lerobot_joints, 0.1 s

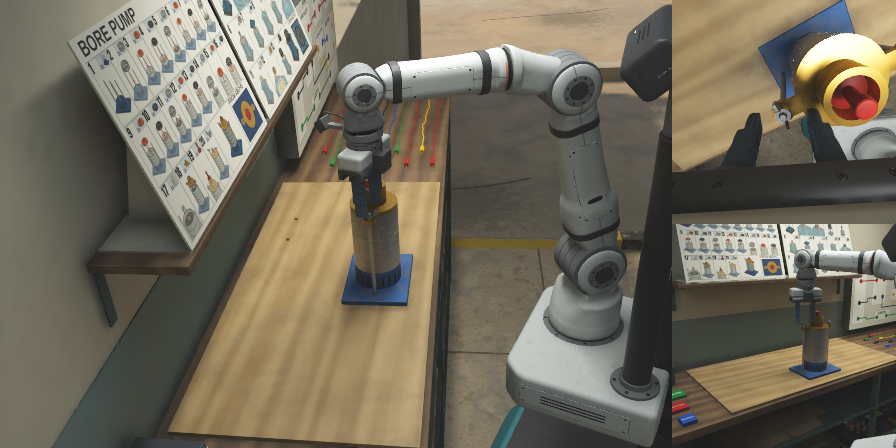R joints -41 7 82 0 91 -138, 400 298 226, 0 0 -100, -2 -100 0, 42. Torso joints 280. Base. Camera -178 1280 871, 48 -71 -51, -86 -51 -9
{"j1.pos": -41.2, "j2.pos": 6.6, "j3.pos": 82.2, "j4.pos": 0.0, "j5.pos": 91.4, "j6.pos": -138.0, "grip.pos": 39, "t1.pos": 279.8, "forward.pos": 0.0, "left.pos": 0.0, "turn_left.pos": 0.0}

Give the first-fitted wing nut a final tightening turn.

{"j1.pos": -41.2, "j2.pos": 6.5, "j3.pos": 83.4, "j4.pos": 0.1, "j5.pos": 90.2, "j6.pos": -138.1, "grip.pos": 39, "t1.pos": 279.8, "forward.pos": -0.1, "left.pos": 0.0, "turn_left.pos": 0.0}
